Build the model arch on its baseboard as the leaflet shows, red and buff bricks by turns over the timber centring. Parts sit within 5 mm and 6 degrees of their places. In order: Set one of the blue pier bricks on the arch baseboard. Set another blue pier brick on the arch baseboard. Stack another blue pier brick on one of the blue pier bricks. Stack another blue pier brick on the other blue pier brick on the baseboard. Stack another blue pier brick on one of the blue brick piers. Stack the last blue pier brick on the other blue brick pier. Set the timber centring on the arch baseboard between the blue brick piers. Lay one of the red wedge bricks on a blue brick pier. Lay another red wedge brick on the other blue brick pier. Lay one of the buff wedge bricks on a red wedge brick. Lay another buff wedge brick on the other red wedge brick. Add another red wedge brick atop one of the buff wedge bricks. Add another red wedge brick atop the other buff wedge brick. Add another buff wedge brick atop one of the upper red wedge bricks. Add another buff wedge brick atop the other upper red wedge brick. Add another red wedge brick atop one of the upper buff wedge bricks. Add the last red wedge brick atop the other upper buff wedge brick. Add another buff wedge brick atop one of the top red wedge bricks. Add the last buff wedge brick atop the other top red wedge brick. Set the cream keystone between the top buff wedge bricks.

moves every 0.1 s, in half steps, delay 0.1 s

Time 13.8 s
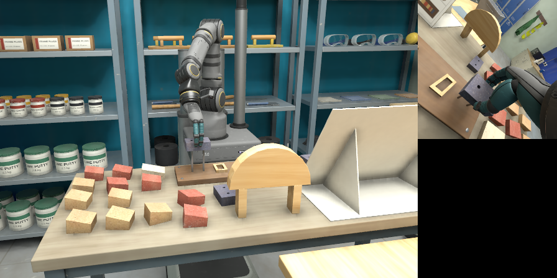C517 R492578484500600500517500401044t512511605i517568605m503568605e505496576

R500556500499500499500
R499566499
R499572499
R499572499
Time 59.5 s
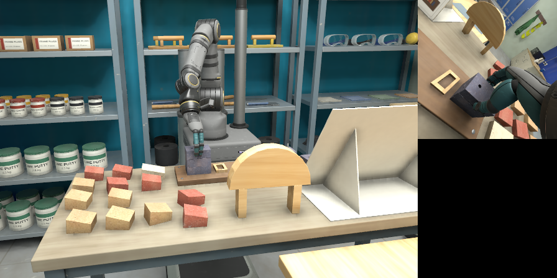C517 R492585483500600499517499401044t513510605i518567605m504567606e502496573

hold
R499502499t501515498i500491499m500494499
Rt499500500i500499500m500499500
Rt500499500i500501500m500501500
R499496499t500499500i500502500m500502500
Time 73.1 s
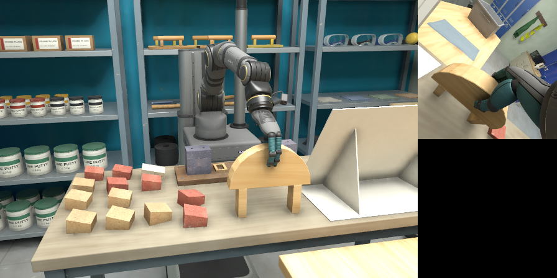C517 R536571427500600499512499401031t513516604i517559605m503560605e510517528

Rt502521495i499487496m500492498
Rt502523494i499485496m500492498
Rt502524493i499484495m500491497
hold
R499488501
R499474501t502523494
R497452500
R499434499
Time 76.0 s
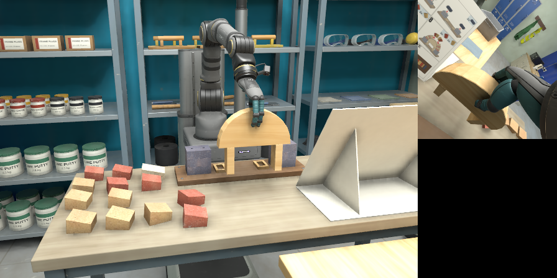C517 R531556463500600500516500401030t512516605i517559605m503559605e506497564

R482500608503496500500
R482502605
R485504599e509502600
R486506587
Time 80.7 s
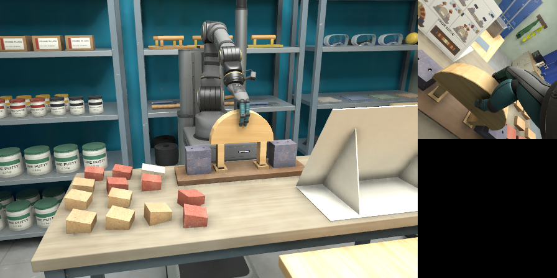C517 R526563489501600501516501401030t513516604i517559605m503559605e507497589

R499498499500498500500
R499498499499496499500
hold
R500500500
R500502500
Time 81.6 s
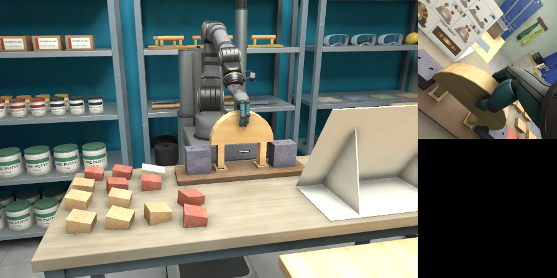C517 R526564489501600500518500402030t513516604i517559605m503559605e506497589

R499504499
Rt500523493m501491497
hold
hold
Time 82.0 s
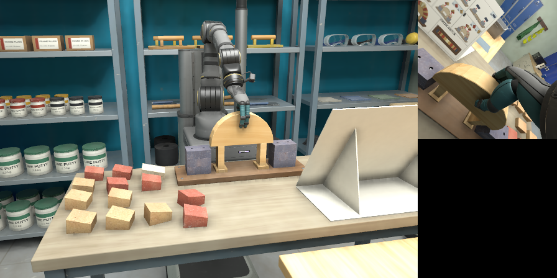C517 R526565489501600500518500402030t512516604i517559605m503559605e506497589

hold
R500500500
R500502500
R500504500
R499506499
hold
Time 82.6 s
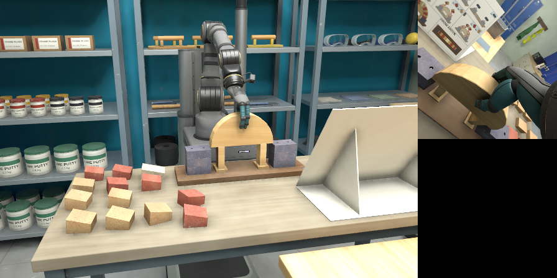C517 R526566489501600500518500402030t512516604i517559605m503559605e506497588

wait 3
R499500499t501518496i500488497m500493498
Rt500506499i500496499m500498499
Rt500499500i500501500m500501500
R499496499t500499500i500501500m500501500
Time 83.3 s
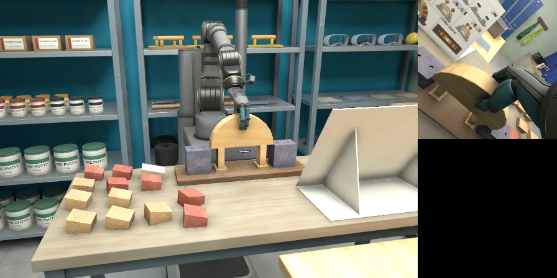C517 R526567489501600500518500402033t512515604i517560606m503560605e506497588

R500484500t500499500i500502500m500502500
R500470500t500498500i500502500m500502500
R500452500t500495500i500506500m500505500
R499438499t500491500i500511500m500510500
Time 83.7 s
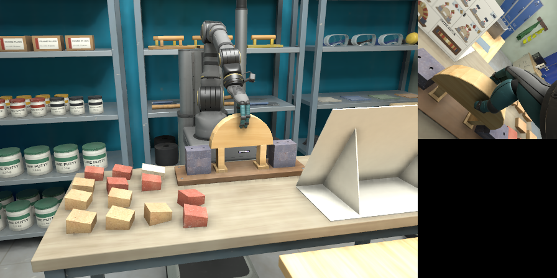C517 R526564489501600500518500402037t512513604i517562606m503562605e506497589

R499422499t500487500i500515500m500515500
R499410499t500488500i500514500m501514500
R499414499
R499428499t501497500
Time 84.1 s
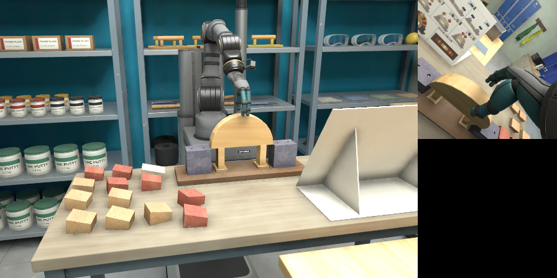C517 R526551489501600500518500402069t512498605i517580606m504579606e506498591

R499454499i501500500
R499474499
hold
hold
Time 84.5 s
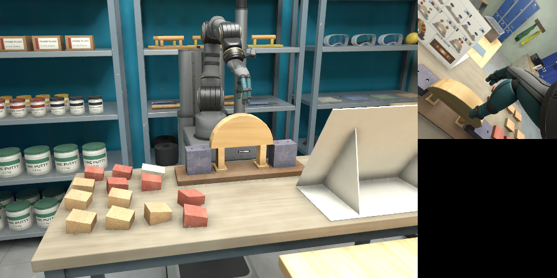C517 R526545489501600500518500402070t513498605i518580606m504580605e506498592

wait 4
R499502496
hold
hold
hold
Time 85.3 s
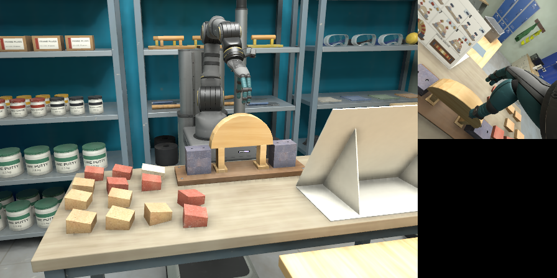C517 R526545489501600500518500402070t513498605i518580606m504580605e506498591

hold
R499494499
R499482499e504484501
R499462499e504466501
R499444499e504450501
R499432499e501442501
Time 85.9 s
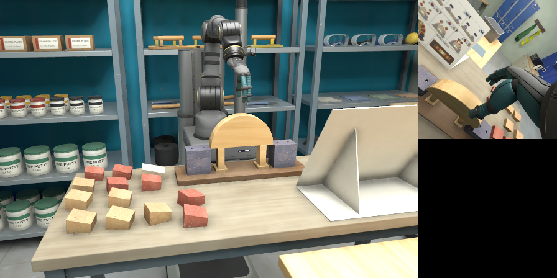C517 R526542489501600500518500402070t513498605i518580606m504580605e507494591

R499432499e501440501
R500436497e500440500
R500452497e500440500
hold
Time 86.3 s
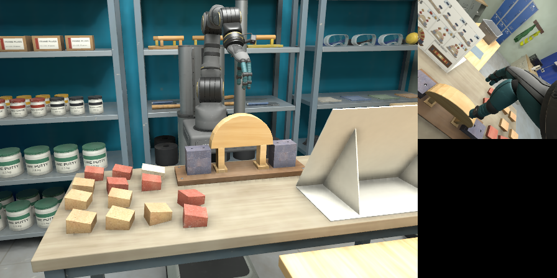C517 R526532489501600500518500402070t513498605i518580606m504580605e507485591

hold
hold
R499498499
hold
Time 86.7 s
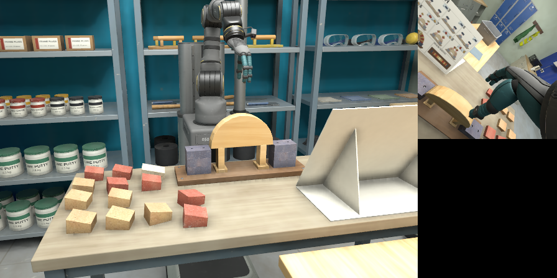C517 R526530489501600500518500402070t513498605i518580606m504580605e507482591

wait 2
B500499500
B501491500
B503478500
R494500497500500500500 B504464499
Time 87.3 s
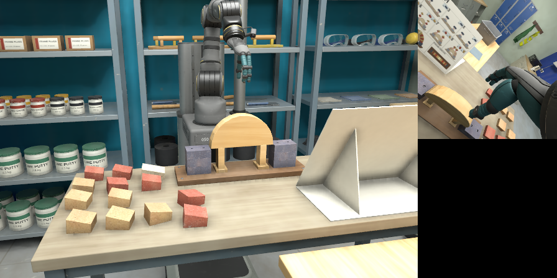C517 R525530489501600500518500402070t513498605i518580606m504580605e506482591

B505452499
B506442499
B508435500
B508432500
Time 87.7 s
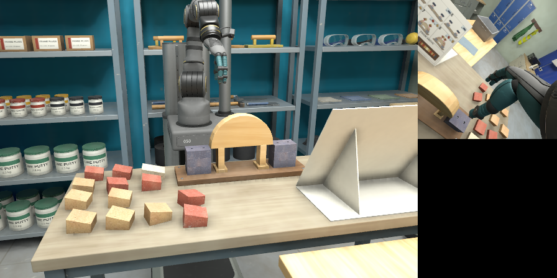C517 R502530482501600500518500402070t513498605i518580606m504580605e483482585

B508432500
B507436499
B506443499
B505453499
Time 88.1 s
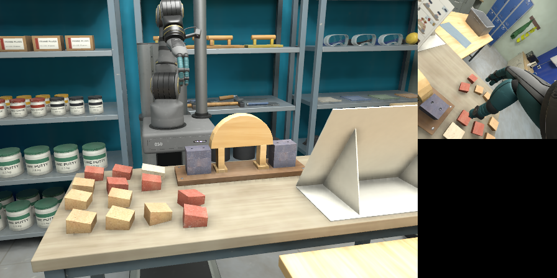C517 R477530475501600500518500402070t513498605i518580606m504580605e458482577

B504465500
B503479500
hold
hold
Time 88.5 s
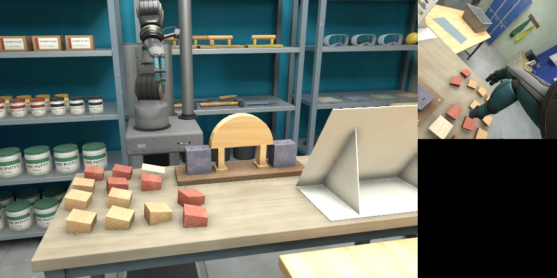C517 R467530472501600500518500402070t513498605i518580606m504580605e449482575

hold
hold
hold
R496518496
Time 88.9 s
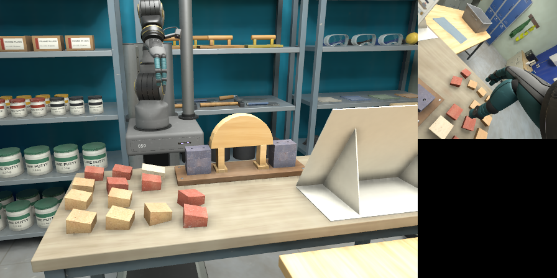C517 R468530472501600500518500402070t513498605i518580606m504580605e449482575

R491540495
R486578489499500504500
R480608486499500510500
R478634485497502514500
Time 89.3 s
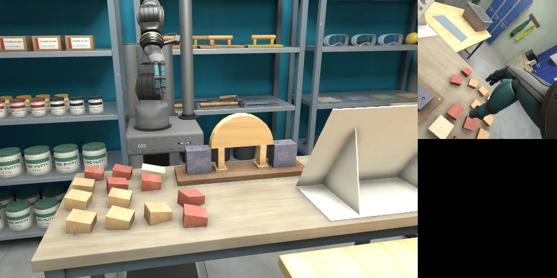C517 R466538471499600500518500402070t513498605i518580606m504580605e449482573

R477646483498502517500
R477652483496502518500
R477648483496502518500
R481632488498500517500
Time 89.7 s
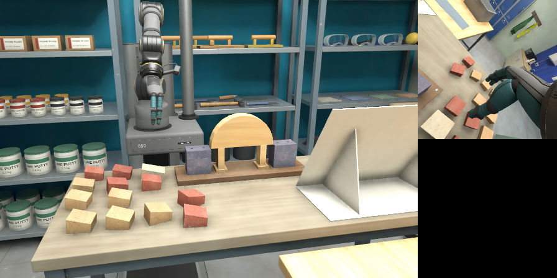C517 R462560468490599498516500401070t513498605i518580606m504580605e450481565

R486608492499500513500
R491584495
R494564494497500506500
R496552496499500504500
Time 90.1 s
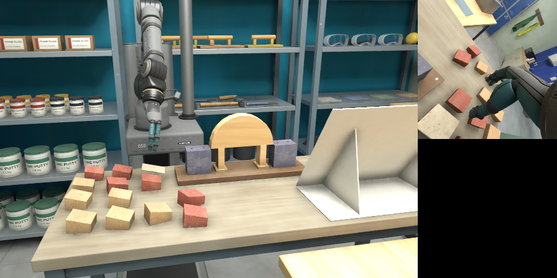C517 R460575467484599498516501401070t513498605i518580606m504580605e449481554

R496546496499500504500
R494546494499500504500
R493550493499500504500
R493554493499500504500
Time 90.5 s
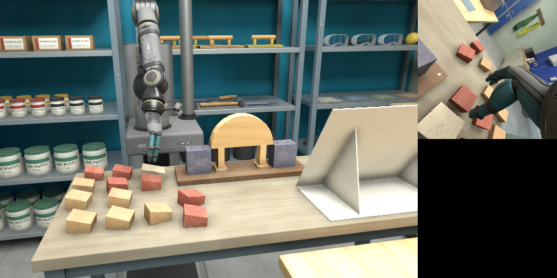C517 R460582467482598498516501401070t513498605i518580606m504580605e447481549

R494554494
R496546496
R497534497499500501500
hold
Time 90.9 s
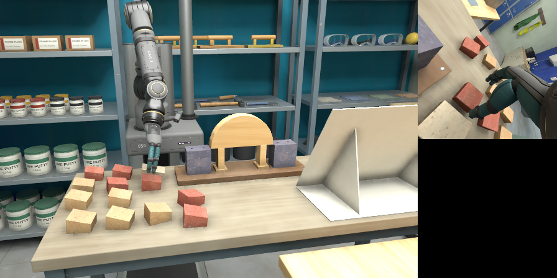C517 R459590466480598497516501401070t513498605i518580606m504580605e443483541

hold
hold
hold
hold
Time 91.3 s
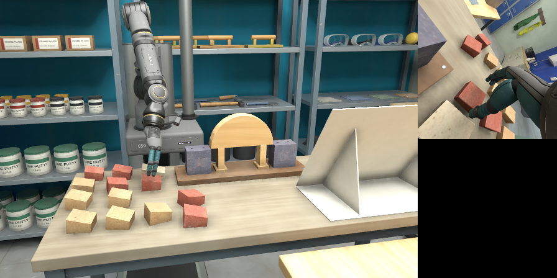C517 R459591466480598497516500401070t513498605i518580606m504580605e441484538

R496516496t500502500i500499500m500498500
R493532496499498501500t500505500i500497500m500495500e470518462
R491548495e459526447
R494552494t499504500i500497500m500495500
R496544496t499504500i500497500m500495500
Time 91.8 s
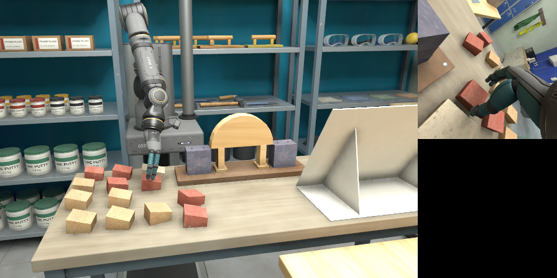C517 R458595466479598497516500401062t513502605i518578606m504576605e438486534

R497534497t500504500m500495500
R499520499t500504500i500497500m500495500
Rt500504500i500497500m500495500
Rt500504500m500495500
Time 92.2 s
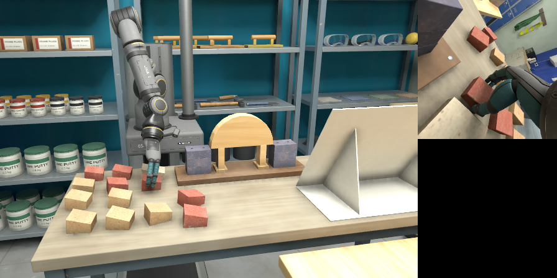C517 R457601465479598496517500401053t513506605i518574606m504570605e434490528

Rt500499500i500497500m500495500
Ri500497500m500499500
hold
Ri500497500
Ri500496500
Ri500496500
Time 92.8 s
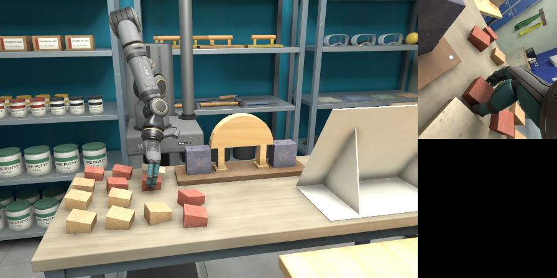C517 R457601465479598496517500401050t512506605i518569606m504567606e434490528

Ri500495500
R499488499t500501500i500499500
R499476499t501512500i500493499m500496499
R499454499t501522497i499487497m500492498
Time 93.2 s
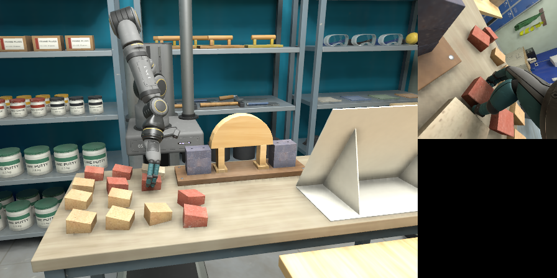C517 R457600465479598496517500401047t513506605i518566606m504567605e434489529

R500438500t502529495i499482496m500490498
R500434500t502527495m500491498
R503440500t502528494i500481495m500489497
R501460499
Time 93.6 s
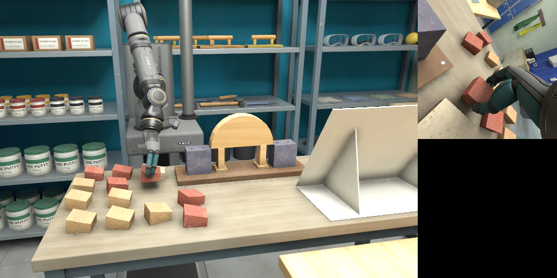C517 R457591465479598496517500401044t513508605i518565605m504566605e440484538

Rt501528494
hold
R499496499
hold
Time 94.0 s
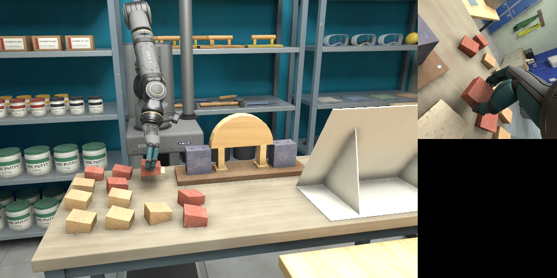C517 R458589465479598496517500401044t512508605i518564605m504565605e442483540

hold
R510488493
R525478483
R554466464
R582460449
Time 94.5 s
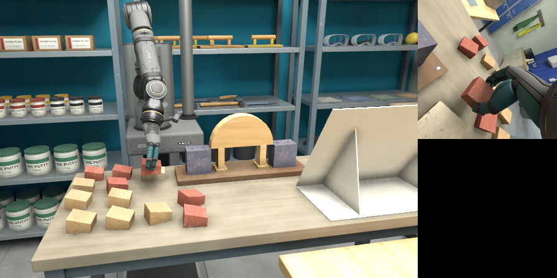C517 R459587464479598496517500401044t512508605i518564605m504565605e442483540

R606456438500500500500
R621456444499500501500
R621450475
R614446518
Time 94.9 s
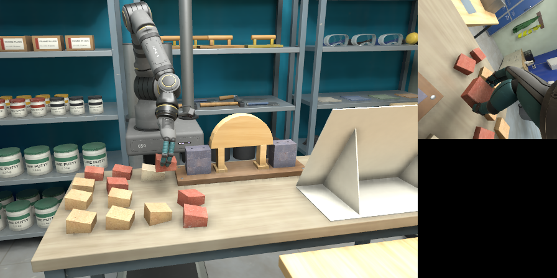C517 R474581455478598496516499401044t512508605i518564605m504565605e443486533

R590444568497500500500
R564448606
R539458627499500501500
R522470630499500501500
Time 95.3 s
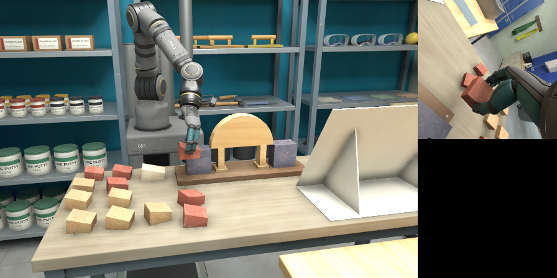C517 R488573465478597494517498401044t512508605i518564605m504565605e448482544

R516486610
R514500583
R512508551
R509512525
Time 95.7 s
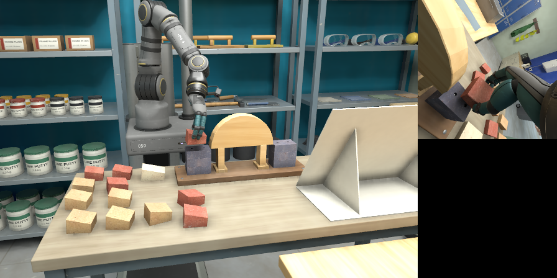C517 R491570480478597494517497401044t512508605i518564605m504565605e453481558

R507510510
hold
hold
hold
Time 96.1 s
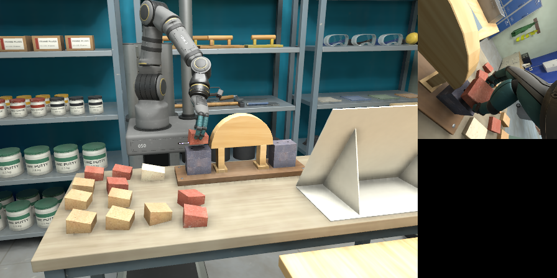C517 R492572483478597494517498401044t512508605i518564605m504565605e453481559

hold
R503508500501502501500
R508514500
R511520500
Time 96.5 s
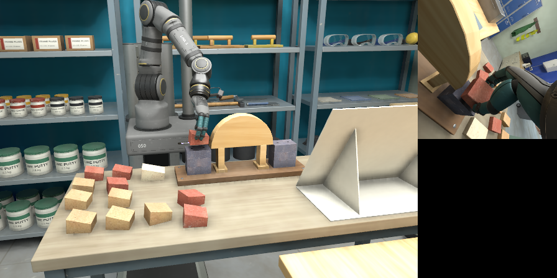C517 R493573483477597494516498401044t512508605i518564605m504565605e453481559

R513520498
R510518498
R506514500499500499500
R503510500t503529494i499482496m500490498
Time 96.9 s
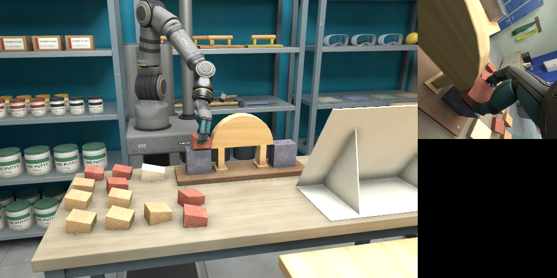C517 R495576483477597495516498401044t512508605i518564605m504565605e451481551

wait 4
Rt502522496i499486497m500492498
R499502499t501507500i500495500m500497500
R499500499t500499500i500501500m500501500
R499496499t500499500i500501500m500501500
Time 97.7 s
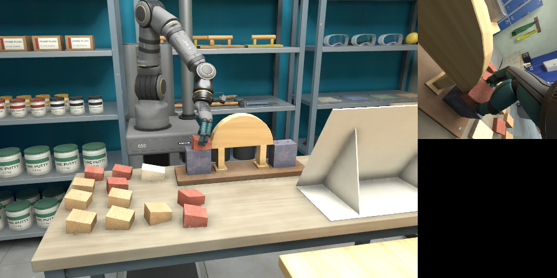C517 R495577483477597494516498401046t512507604i518565606m504566606e451481550

R496482499t500499500i500502500m500502500
R491464497t500498500i500502500m500502500
R486446497t500496500i500506500m500506500e526498586
R479434496500504500500t501492500i500511500m500511500e526502594
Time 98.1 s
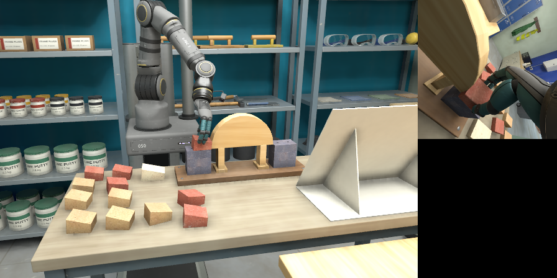C517 R494573483477597494516498401053t512504604i518569606m504569606e453481556

R459440488500518500500i500512500m500511500e523504575
R436454477500538500500e513504538
R423476470500564500500t500499500
R420494468503584500500
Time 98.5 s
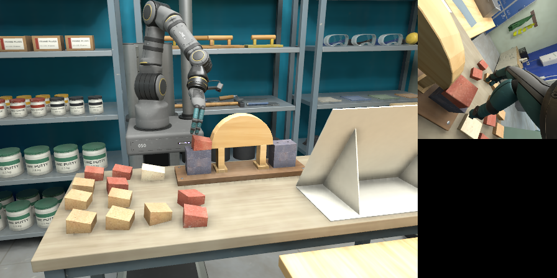C517 R488566482477597496506498400070t513497604i518580606m504580606e455481565

R424508469503596500500
R427514469500602500500
R427518469497604500500
R427522469497604500500
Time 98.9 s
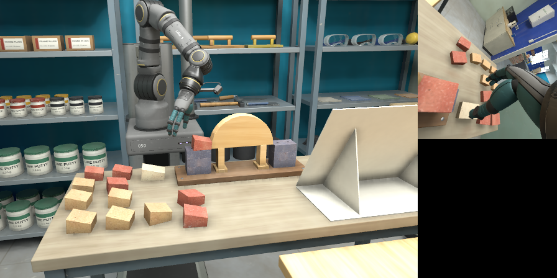C517 R476567477480597510452499412070t513497604i518581606m504580606e448482546

R427526472499604501500
R429528473500604500500
R430528475501604501500
R430528475500604500500
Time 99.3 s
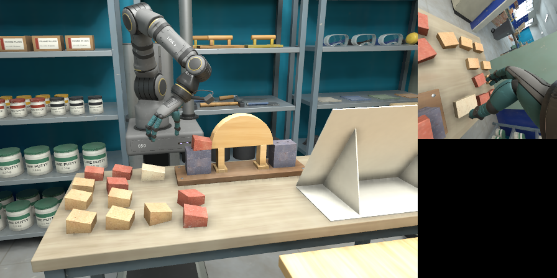C517 R466570473488598519414499449070t513497604i518581606m504580606e443488529

R430530475500604500500e479550424
R430530475499604501500e475550431
R429532476499604501500
R430532477500604500500
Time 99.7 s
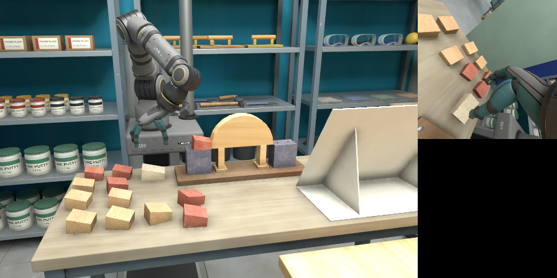C517 R457574470498598522400500494070t513497604i518581606m504580606e441493521

R430532477500604500500
R433532477500602500500
R433532477499602501500e462552461
R433534477499602501500e467548465
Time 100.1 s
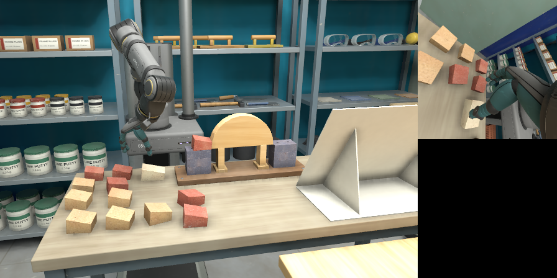C517 R446580466511598519415500552070t513497604i518581606m504580606e436502511

R432538479499602501500e470546471
R432542479500598500500e480542472
R439544480500578500500e484540476
R447542483499554499500
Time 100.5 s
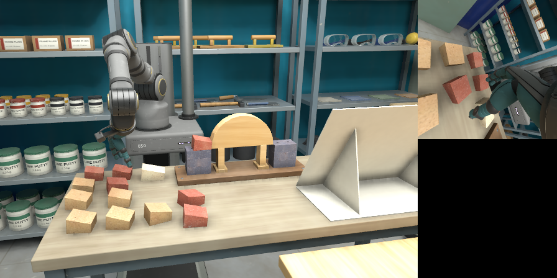C517 R437586462518598511451499587070t513497604i518581606m504580606e432509507

R464536488
R481528493
R491518497499504501500
hold
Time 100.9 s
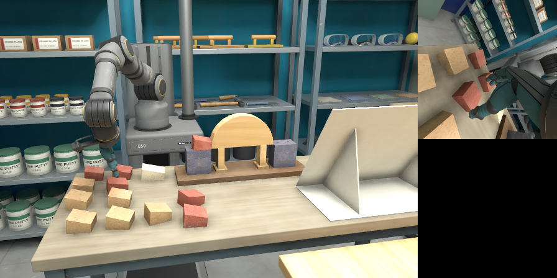C517 R432591461520598508462500593070t513497604i518581606m504580606e431513505

hold
R500500500
hold
hold
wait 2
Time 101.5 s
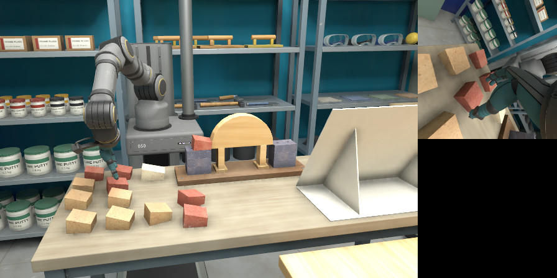C517 R432591461519598508462500593070t513497604i518581606m504580606e431513505

hold
R500498503
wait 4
R500518500t500505500i500496500m500495500
R501536501
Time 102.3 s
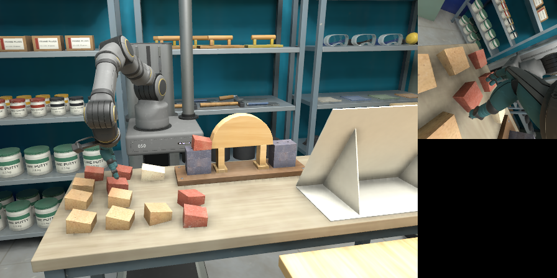C517 R432591461519598508462500593070t513497604i518581606m504580606e431512505

R501552501t500505500i500496500m500495500
R501558501t500505500i500496500m500495500
R501550501t500505500i500496500m500495500
R501538501t500505500i500496500m500495500
